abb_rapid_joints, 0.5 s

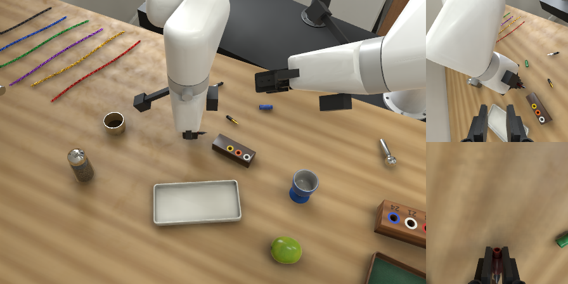R joints 61 20 -30 117 14 47 81, 493 -55 42, 0 1 -100, -86 -52 0, 11. L joints 50 -21 -34 135 53 48 -145, 468 95 259, 14 -81 -57, -73 31 -61, 22. Camera 904 228 759, -48 -26 -84, -52 85 3
T_ROB_R: MoveAbsJ [60.8,19.6,-30.2,116.8,13.8,46.7,81.4], vmax, fine, tool0;
T_ROB_R: g_MoveTo 10.5;
T_ROB_L: MoveAbsJ [50.3,-20.7,-34.0,135.0,53.0,48.2,-144.8], vmax, fine, tool0;
T_ROB_L: g_MoveTo 22.2;

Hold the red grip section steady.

T_ROB_R: MoveAbsJ [52.7,8.5,-29.9,117.9,32.8,54.4,76.0], vmax, fine, tool0;
T_ROB_R: g_MoveTo 0.5;
T_ROB_L: MoveAbsJ [56.8,-9.6,-33.2,132.7,67.2,42.7,-153.0], vmax, fine, tool0;
